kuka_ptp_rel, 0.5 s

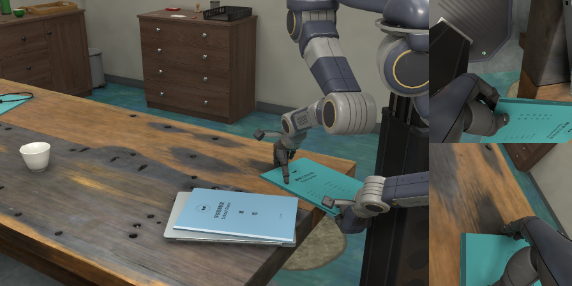R joints 94 -56 -4 118 -17 -27 16, 88 -337 14, -5 1 -100, -11 -99 0, 96, tips 15 -11 123, 21 106 124, 4 106 125, -13 107 122, -28 104 102. L joints -26 -42 -33 95 22 -31 112, 6 -111 3, -14 -98 -17, -3 -17 98, 0, tips 15 -40 124, 21 -54 126, 4 -55 126, -13 -56 121, -28 -52 109. Torso joints 614. Camera 577 923 698, -20 -90 -40, -98 22 -1

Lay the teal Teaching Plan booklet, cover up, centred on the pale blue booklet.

R: PTP_REL {A1 -2.58, A2 0.74, A3 -1.52, A4 5.37, A5 -2.42, A6 -6.78, A7 3.24}
R: GRIP(95.2)
R: SET_thumb({thumb_x 0.5, thumb_y -1.8, thumb_z 0.2})
L: PTP_REL {A1 -0.41, A2 0.11, A3 0.01, A4 0.14, A5 -0.26, A6 0.05, A7 0.62}
L: SET_thumb({thumb_x 4.0, thumb_y -20.3, thumb_z -15.2})
L: SET_index({index_x -1.0, index_y 11.4, index_z -7.3})
L: SET_middle({middle_x 0.3, middle_y 7.9, middle_z -3.8})
L: SET_ring({ring_x 0.4, ring_y 2.6, ring_z -1.2})
